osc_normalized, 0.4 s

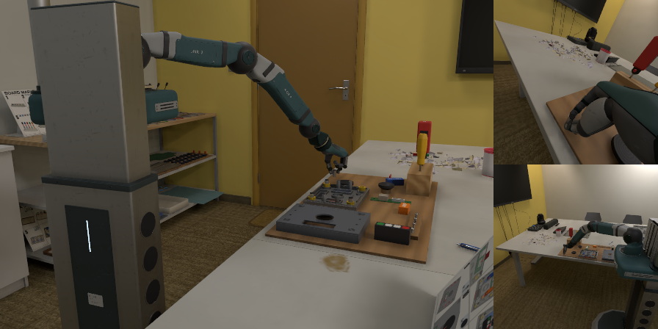R 655 -467 33, 34 11 -93, 43 -90 5, 3, tips 15 34 125, 15 60 126, 7 43 74. Base. Camera -902 -705 416, 91 35 -22, 36 -93 -1

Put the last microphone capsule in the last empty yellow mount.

[-0.016, -0.009, 0.038, 0.000, 0.000, 0.000, 1.00, 0.007, 0.033, -0.014, 0.005, -0.024, -0.013, 0.000, 0.000, -0.019, 0.000, 0.000, 0.000]
